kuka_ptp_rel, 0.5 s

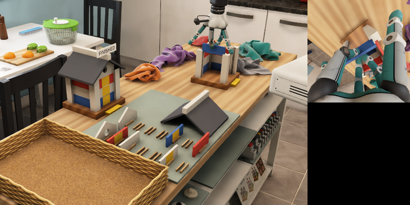R joints 12 38 91 1 48 59, 650 -119 187, 5 0 -100, 31 -95 2, 4, tips 0 -10 146, 98 -32 141, 6 8 146, -6 8 146, -97 -31 142. Torso joints 807. Base. Camera -343 1144 696, 66 -60 -45, -67 -74 1

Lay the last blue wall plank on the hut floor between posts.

PTP_REL {A1 -3.25, A2 4.19, A3 3.56, A4 -12.81, A5 -10.70, A6 12.84}
GRIP(0.0)
SET_thumb({thumb_x 0.0, thumb_y -12.8, thumb_z 10.6})
SET_middle({middle_x 7.5, middle_y 9.1, middle_z 8.3})
SET_ring({ring_x -7.4, ring_y 10.1, ring_z 9.2})
